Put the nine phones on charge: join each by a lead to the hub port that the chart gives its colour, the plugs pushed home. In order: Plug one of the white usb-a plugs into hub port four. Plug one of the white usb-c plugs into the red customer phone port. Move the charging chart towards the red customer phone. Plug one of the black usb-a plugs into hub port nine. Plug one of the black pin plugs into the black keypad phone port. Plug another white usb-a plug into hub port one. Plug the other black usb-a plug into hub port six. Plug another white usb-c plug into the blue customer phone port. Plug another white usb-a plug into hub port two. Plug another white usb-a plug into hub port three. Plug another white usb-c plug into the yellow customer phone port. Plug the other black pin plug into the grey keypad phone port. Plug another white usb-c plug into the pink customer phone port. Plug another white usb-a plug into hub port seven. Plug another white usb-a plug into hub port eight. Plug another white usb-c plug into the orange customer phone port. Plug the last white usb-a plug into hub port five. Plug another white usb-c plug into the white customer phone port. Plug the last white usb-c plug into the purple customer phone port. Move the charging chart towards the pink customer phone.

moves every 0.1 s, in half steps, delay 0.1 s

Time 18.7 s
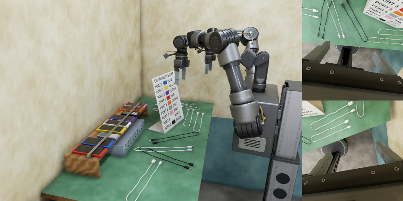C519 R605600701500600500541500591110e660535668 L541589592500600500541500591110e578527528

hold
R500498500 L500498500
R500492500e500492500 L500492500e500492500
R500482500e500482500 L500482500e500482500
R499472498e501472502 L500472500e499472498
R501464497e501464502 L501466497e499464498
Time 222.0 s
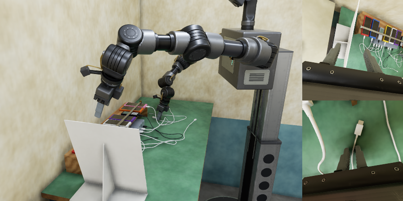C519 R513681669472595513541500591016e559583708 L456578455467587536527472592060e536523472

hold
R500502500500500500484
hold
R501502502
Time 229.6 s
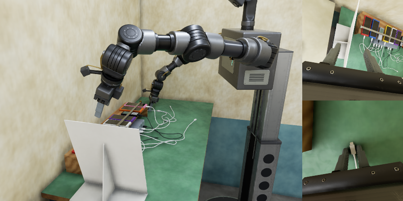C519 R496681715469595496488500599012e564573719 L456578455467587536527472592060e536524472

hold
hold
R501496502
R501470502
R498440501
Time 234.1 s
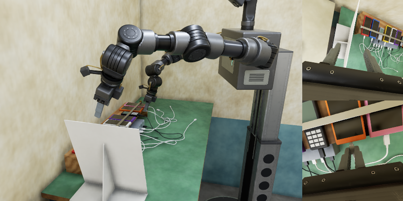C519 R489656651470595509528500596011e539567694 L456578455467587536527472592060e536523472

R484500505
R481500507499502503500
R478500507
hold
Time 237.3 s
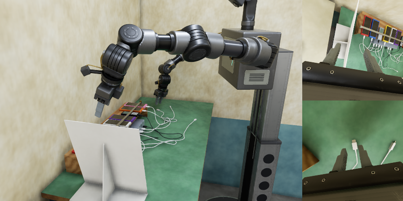C519 R514670717479595522572500569030e571566726 L456578455467587536527472592060e536523472

R501524497
hold
R501498502500500500500
hold
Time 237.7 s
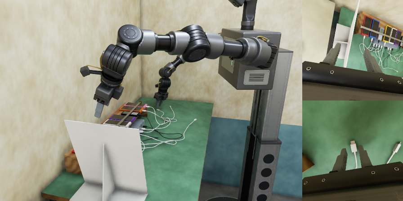C519 R514673717478595522572500569030e571568726 L456578455467587536527472592060e536523472

R500502500
R500514500
R502528499499502498500
R503536501
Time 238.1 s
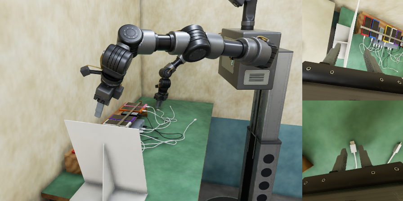C519 R514676717479595522573500569030e571570725 L456578455467587536527472592060e536523472

R503534501499502498500
R503520501500502500500
hold
hold
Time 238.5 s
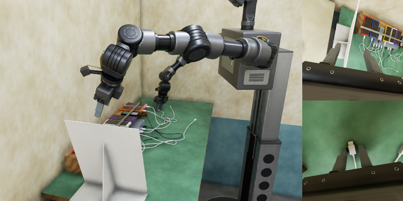C519 R514681717480595522573500568030e570572723 L456578455467587536527472592060e536523472

R500498500500500500470
hold
hold
hold
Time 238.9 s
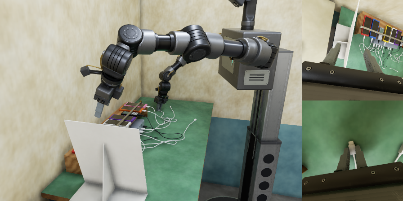C519 R514680717480595522573500568015e570572723 L456578455467587536527472592060e536523472

R500496500
R500468500
R500440500
R500426500501500502500
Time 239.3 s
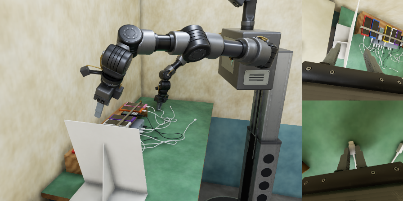C519 R514675717480595522573500568015e571569725 L456578455467587536527472592060e536523472

R500434500e509460518
R501460502
hold
R500500500
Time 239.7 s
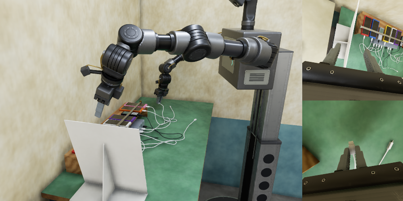C519 R514665717479595523573500568015e572564728 L456578455467587536527472592060e536523472

hold
hold
hold
hold
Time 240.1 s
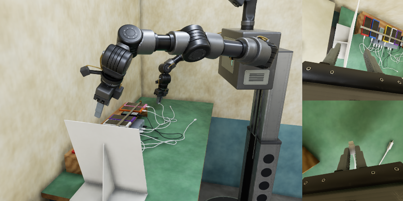C519 R514666717479595523573500568015e572564728 L456578455467587536527472592060e536523472

R504492472499488498500
R509482438499472498500
R511474408498460497500
R514470394497454495500
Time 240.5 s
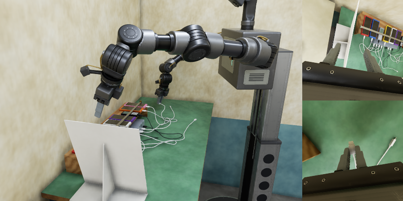C519 R516663706477596518561500579015e572563728 L456578455467587536527472592060e536523472

R517468388497452495500
R516470386497450495500e469492484
R513472386497452495500
R509472386497456495500
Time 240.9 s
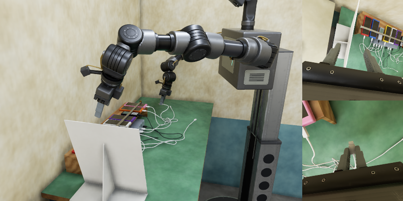C519 R519656683475597508531500595015e566562724 L456578455467587536527472592060e536523472

R503474385500462496500
R495478386500468496500
R482482381501474497500e416506423
R473486378499482498500e413500413
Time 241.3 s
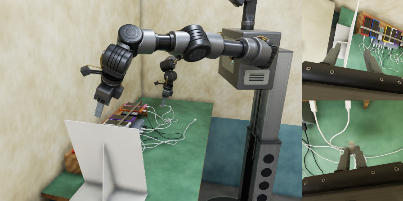C519 R519651659476597502507500600015e553564713 L456578455467587536527472592060e536523472

R463490380500490500500
R454492380500498500500e415490386
R446494380500504500500e420484380
R444496384501506502500e434492376
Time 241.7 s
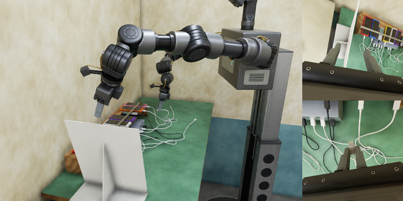C519 R510650634477597501504500600015e536562690 L456578455467587536527472592060e536523472

R444498384499508503500e450502378
R443498387499508503500
R441496383499508503500
R442498385499506503500
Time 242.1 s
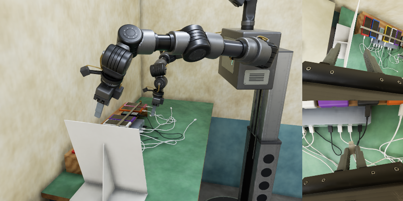C519 R499650611476597503509500600015e527563664 L456578455467587536527472592060e536523472

R442504385499508503500
R445516393500510504500
R455540420501512506500
R465564451501512506500
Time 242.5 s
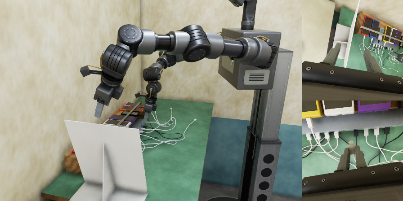C519 R488653589475597505516499599015e527565638 L456579455467587536527472592060e536523472

R477580482500512507500
R485582498500512507500e528564469
R489578509500512507500e528566480
R494564509500510504500e527554483
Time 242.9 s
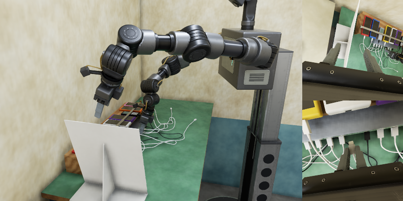C519 R484669586472596507525500597015e532577629 L456578455467587536527472592060e536524472

R497540507e518532491
R499516503501502502500
hold
hold
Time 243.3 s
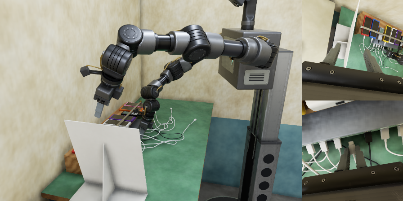C519 R484674587470595509527500596015e535581627 L456578455467587536527472592060e536523472

hold
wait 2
R501500502
hold
hold
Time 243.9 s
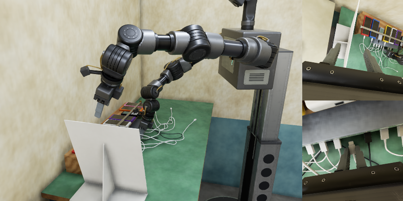C519 R484674587470595509527500596015e535581628 L456578455467587536527472592060e536523472

hold
R499500506
R494500509
R489500509
R487498506
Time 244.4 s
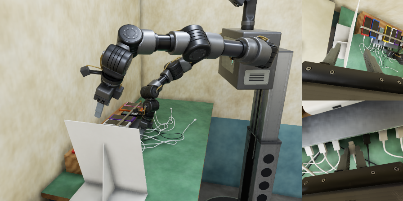C519 R483674588470595509527500596015e534581628 L456578455467587536527472592060e536523472

R487498506
R486498504
R486500504
R484500505
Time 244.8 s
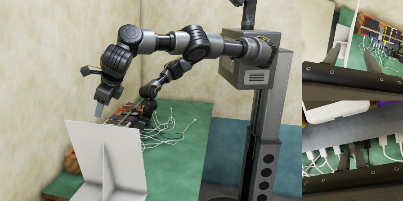C519 R480674589471595509527499596015e535580626 L456578455467587536527472592060e536523472

R479500508
R478500509
R479500508500502504500
R487500506
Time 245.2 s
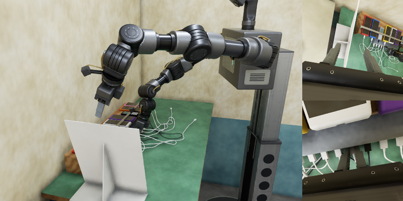C519 R479674589472596508527500596015e535580625 L457578455466587536527472592060e536523472

R495500503
R503500501
R506500501
hold
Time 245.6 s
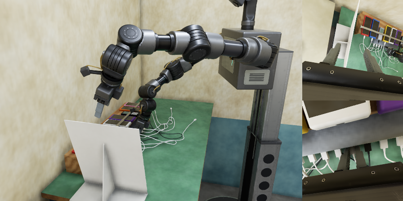C519 R479674589470595509528500596015e534580627 L456579455467587536527472592060e536523472

hold
hold
R503500501500500500514
R503500501500500500509
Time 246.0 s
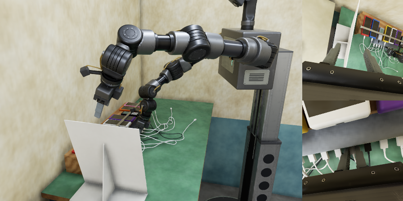C519 R479674589469595509527500596015e534580627 L456579455467587536527472592060e536523472

hold
R503498501
R503484501
R506456499
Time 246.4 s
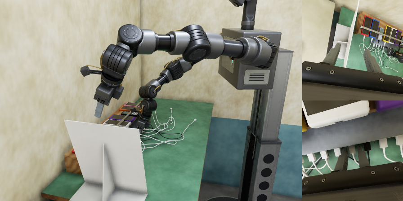C519 R480673590469595509527500596024e534580628 L456578455467587536527472592060e536523472

R508426497
R511408498e473450529
R522410505501484497505
R542428521501460497500
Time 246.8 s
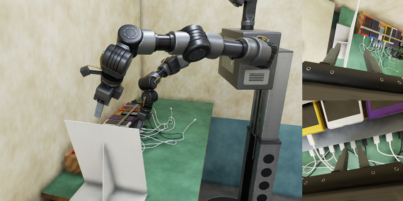C519 R482656589469595507524500597024e529571636 L456578455467587536527472592060e536523472

R558460537502434499500
R569492551500416500497
R576516558501406497500
R579524559501402497500e526502632
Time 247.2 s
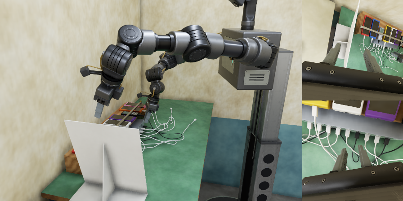C519 R495653598470595491470499595029e529570662 L456578455467587536527472592060e536523472

R578524557499402498507e531496622
R578522560499402498500
R576518568499404498500
R572514578499402498500
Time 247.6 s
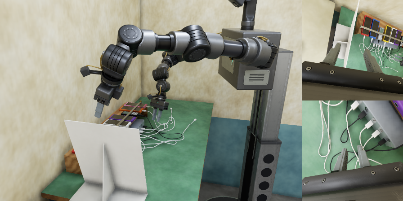C519 R510657611482595475417499555026e536569685 L456579455467587536527472592060e536523472

R567512588499402498500
R559508598499402498500e534464573
R553506604500402500500
R548502611500402500500
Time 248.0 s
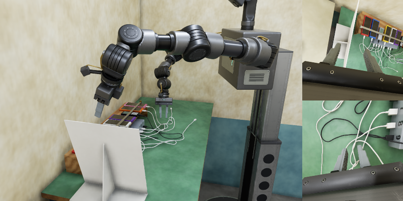C519 R522659631503595469401499489026e543563701 L456578455467587536527472592060e536523472

R546502615499404498500
R545500621499404498500
R544500623500404500500
R544500623502404499500e505460516
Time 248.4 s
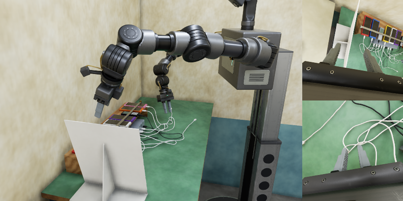C519 R531659655522595477430499429026e547556709 L456578455467587536527472592060e536523472

R540500621502402499500
R534500618502402499500
R530502613501404502500e512488516
R525504612501404502500e525502525
